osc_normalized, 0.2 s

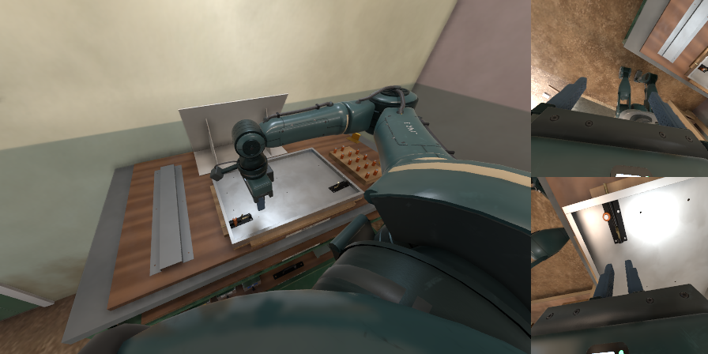R 360 -243 95, -2 -9 -100, 96 -26 1, 21. L 334 249 372, 0 0 -100, 0 -100 0, 110. Base. Head -39 42. Camera 95 -52 483, 58 -47 -67, -63 -78 0

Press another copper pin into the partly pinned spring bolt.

[-0.077, -0.293, -0.006, 0.010, -0.005, 0.001, 0.62, 0.000, 0.000, 0.000, 0.000, 0.000, 0.000, -1.00, 0.000, 0.000, 0.000, 0.000, 0.000]
